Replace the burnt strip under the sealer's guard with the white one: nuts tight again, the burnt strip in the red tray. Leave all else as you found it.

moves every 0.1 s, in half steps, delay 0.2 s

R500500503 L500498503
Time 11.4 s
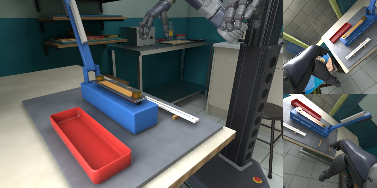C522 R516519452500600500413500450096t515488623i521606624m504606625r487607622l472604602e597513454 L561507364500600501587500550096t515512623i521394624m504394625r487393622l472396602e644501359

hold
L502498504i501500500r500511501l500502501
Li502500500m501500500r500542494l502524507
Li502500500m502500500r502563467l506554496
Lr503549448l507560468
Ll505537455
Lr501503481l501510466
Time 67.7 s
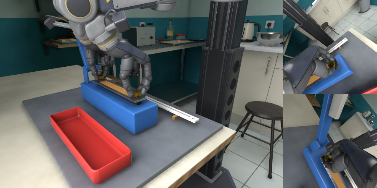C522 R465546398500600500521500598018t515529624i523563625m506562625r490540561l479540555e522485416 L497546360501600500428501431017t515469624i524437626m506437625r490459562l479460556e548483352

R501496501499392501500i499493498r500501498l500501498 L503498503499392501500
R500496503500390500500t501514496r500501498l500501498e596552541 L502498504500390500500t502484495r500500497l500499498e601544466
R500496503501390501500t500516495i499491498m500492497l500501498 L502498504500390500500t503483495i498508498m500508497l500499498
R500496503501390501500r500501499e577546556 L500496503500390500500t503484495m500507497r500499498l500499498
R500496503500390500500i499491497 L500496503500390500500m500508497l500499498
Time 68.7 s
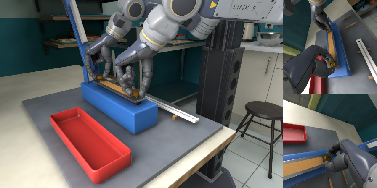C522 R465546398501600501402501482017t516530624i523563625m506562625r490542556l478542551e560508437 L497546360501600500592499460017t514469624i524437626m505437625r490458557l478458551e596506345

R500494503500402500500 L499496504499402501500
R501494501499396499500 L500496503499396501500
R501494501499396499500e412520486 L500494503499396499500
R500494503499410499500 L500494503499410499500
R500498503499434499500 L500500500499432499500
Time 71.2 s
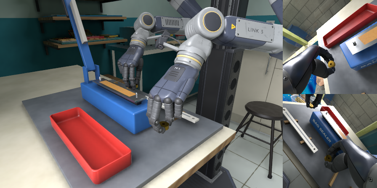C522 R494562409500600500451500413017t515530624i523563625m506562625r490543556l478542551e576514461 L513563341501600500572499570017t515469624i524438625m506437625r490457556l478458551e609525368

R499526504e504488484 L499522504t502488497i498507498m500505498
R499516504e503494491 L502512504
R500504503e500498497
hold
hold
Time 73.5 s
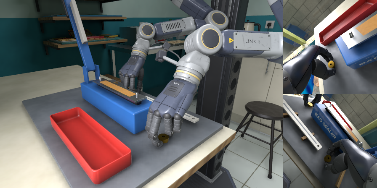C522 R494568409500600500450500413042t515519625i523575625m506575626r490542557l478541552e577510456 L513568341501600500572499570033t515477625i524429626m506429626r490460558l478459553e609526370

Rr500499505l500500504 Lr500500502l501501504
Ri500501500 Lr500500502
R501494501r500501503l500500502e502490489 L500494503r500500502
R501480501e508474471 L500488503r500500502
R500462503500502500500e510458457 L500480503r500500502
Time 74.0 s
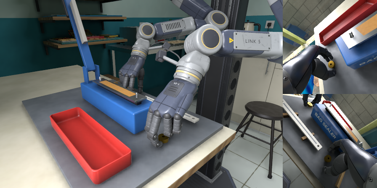C522 R494568409500600500450500413054t515512624i524581625m506581625r490540565l478539559e577509455 L513568341501600500572499570035t515478625i524428626m506429626r490460564l479461559e609526370

R499444501500504500500e514436444 L500474503499502501500
R497428497500508500500e512422440 L500470503499504501500
R494414489500514500500e511420447 L501468501500504500500
R489410473500518500500e506422453 L501464501500506500500
R479420453500522500500e494424453 L504456501500512500500
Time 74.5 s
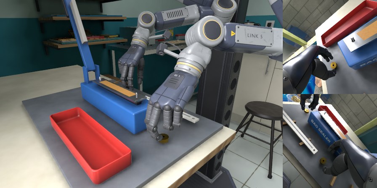C522 R494554408500600500446500416054t515512624i524581625m506581625r490540566l478539559e580492441 L513562341500600500573500568035t515478625i524428626m506429626r490460566l479461559e610524367

R470440433500524500500e483432454 L506450500500516500500
R464468419500522500500e473460458 L508450497500518500500
R462498415501520501500e465488464 L510452495500518500500
R465522420500518503500e461500469 L515454492500518500500
R474534437499514501500e465506476 L520462491500516500500
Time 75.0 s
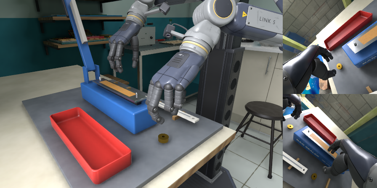C522 R486538391501600500430501428054t515512624i524581625m506581625r490540566l478539559e575478430 L515550340500600500581500558035t515478625i524428626m506429626r490460566l479461559e612519360

R488540466497510500500 L520472491500512500500
R497540492 L520482491500508500500
R500534503500502500500 L517488494500506500500
R502524504 L513492495500504500500
R502512504
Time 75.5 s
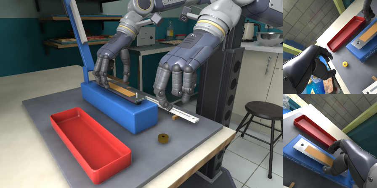C522 R481548379500600500424500435054t515512624i524581625m506581625r490540566l478539559e569481427 L519542337500600500588500548035t515478625i524428626m506429626r490460566l479461559e617515358

L501500501
hold
R500498503
Rt500505500i500495500m500496500
hold
Rt500505500i500495500m500496500
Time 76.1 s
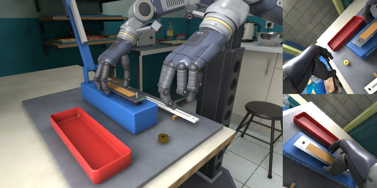C522 R481550379500600500423501436054t515512624i524581625m506581625r490540566l478539559e569482427 L520542336500600500588500547035t515478625i524428626m506429626r490460566l479461559e618515358

Rt500504500i500495500m500496500
Rt500504500i500495500m500496500
Rt500504500i500496500m500496500
Rt500499500i500501500m500496500
Rt500502500i500499500m501500500
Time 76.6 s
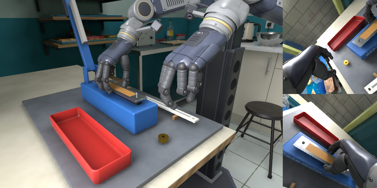C522 R481550379500600500423500436040t515519625i524573625m506574625r490540566l478539559e569482427 L520542336500600500588500547035t515478625i524428626m506429626r490460566l479461559e617515358

Rt501509498i500496499m500498499r500500499
Rt501516497i499492499m500495499r500500497l501500497
R500496503t501518496i499491498m500492498
R500486503r500500497
R500478503i499490498m500491497r500500497l501501497
R500474503
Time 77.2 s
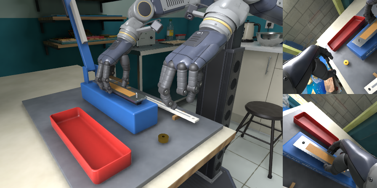C522 R481550379500600500423501436037t515521624i524573625m506573625r490540563l479539557e569482427 L520542336500600500588500547035t515478625i524428626m506429626r490460566l479461559e618515358

R500474503m499492498r500500497l500501498
R500476503t502517496r500500497l500500498
R500480503
Rr500501498l500501498
hold
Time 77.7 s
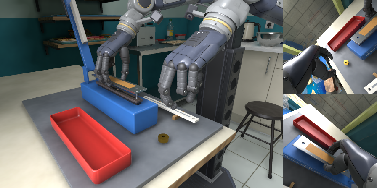C522 R481543379500600500423500436037t515521624i524573625m506573625r490540559l479540553e570479426 L520542336500600500588500547035t515478625i524428626m506429626r490460566l479461559e618515358

hold
R507488513r499501499l500501499
R519480523e520486511
R537480543e540484527
R551486562500498500500r500502499e555490544 L500498506
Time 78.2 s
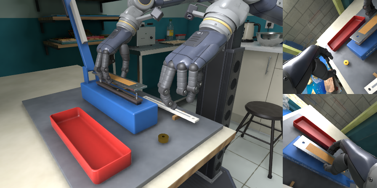C522 R482541380500600500423500436037t515521624i524573625m506573625r490542557l478541551e572477428 L520542336500600500588500547035t515478625i524428626m506429626r490460566l479461559e617515358

R553490575e555500552 L488498516
R545496581501498501500e551502554 L471496531500496500500
R520500587501498501500 L451494550500492500500
R493500592 L437494564500488500500
R472500594500498500500 L429496573499484499500e419502484
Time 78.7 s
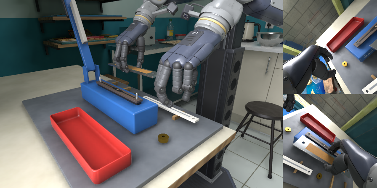C522 R494538398499600500424500435037t515521624i524573625m506573625r490543556l478542551e586478441 L516541340500600500587500549035t515478625i524428626m506429626r490460566l479461559e611516357

R462500590 L426496576499482499500e409496486
R454500586501498499500 L427494577500484500500e405496493
R450500582 L429496579500486500500e402494502
R451502575501498501500 L430498580499490501500e404490506
R455502565t500517497 L433502580499494501500e410488511
